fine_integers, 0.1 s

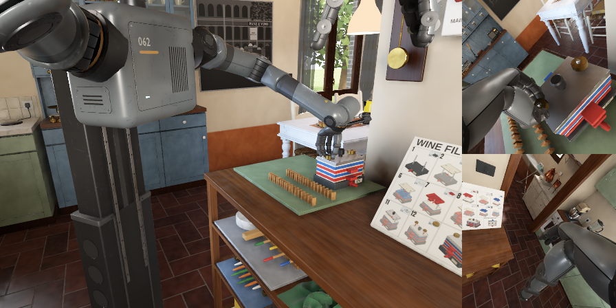R 554 -145 522, 0 0 -100, 100 0 0, 96, tips 17 -13 122, 29 106 123, 6 107 125, -18 107 121. L 437 578 140, -1 0 -100, 60 -80 -1, 21, tips 19 -29 123, 25 -66 125, 6 -66 124, -14 -60 121. Base. Camera 569 -582 499, -42 86 -30, 90 43 -3
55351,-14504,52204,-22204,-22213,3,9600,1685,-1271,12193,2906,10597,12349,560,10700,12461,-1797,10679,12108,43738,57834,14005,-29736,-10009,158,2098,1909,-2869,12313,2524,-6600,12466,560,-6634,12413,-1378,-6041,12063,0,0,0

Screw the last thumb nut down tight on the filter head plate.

55388,-14472,52195,-22206,-22216,2,9600,1682,-1267,12195,2905,10593,12350,560,10697,12462,-1797,10676,12109,43740,57927,13990,-30106,-9131,184,617,1952,-6209,10867,2319,-4448,11665,560,-5601,12021,-1395,-6032,12066,0,0,0
